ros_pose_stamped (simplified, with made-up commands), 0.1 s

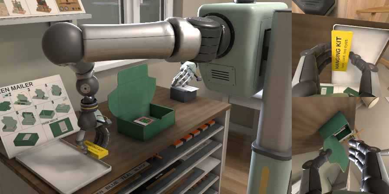R 472 -260 953, 0 88 -47, -86 24 45, 43, tips 0 -31 145, 23 30 147, 0 30 147, -23 30 147. L 415 353 862, 0 0 -100, 0 100 0, 40, tips 0 29 145, 23 -29 147, 0 -29 147, -23 -29 146. Base. Camera -335 924 1382, 62 -71 -34, -76 -65 -1
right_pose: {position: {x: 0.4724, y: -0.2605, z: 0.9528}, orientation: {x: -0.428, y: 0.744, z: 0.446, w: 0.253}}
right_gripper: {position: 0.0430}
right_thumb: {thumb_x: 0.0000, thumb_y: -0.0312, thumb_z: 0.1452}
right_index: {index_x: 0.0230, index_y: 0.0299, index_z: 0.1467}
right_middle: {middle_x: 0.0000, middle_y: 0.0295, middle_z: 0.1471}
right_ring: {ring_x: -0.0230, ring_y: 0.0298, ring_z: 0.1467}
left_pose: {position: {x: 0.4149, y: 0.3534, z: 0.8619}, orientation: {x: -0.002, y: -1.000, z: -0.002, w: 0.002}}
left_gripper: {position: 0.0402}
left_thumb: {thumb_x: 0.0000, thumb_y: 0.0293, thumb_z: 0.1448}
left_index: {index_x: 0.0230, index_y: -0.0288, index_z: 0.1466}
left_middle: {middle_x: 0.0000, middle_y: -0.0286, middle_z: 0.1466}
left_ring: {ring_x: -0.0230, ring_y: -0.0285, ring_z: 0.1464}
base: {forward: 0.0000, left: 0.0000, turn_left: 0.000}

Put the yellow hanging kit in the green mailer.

right_pose: {position: {x: 0.4733, y: -0.2610, z: 0.9518}, orientation: {x: -0.427, y: 0.744, z: 0.446, w: 0.253}}
right_thumb: {thumb_x: 0.0000, thumb_y: -0.0309, thumb_z: 0.1452}
right_index: {index_x: 0.0230, index_y: 0.0293, index_z: 0.1466}
right_middle: {middle_x: 0.0000, middle_y: 0.0290, middle_z: 0.1471}
right_ring: {ring_x: -0.0230, ring_y: 0.0294, ring_z: 0.1466}
left_pose: {position: {x: 0.4189, y: 0.2974, z: 0.8781}, orientation: {x: 0.003, y: -1.000, z: -0.003, w: 0.003}}
left_gripper: {position: 0.0252}
left_thumb: {thumb_x: 0.0000, thumb_y: 0.0171, thumb_z: 0.1412}
left_index: {index_x: 0.0230, index_y: -0.0222, index_z: 0.1454}
left_middle: {middle_x: 0.0000, middle_y: -0.0211, middle_z: 0.1452}
left_ring: {ring_x: -0.0230, ring_y: -0.0218, ring_z: 0.1452}
base: {forward: -0.0001, left: -0.0001, turn_left: 0.000}
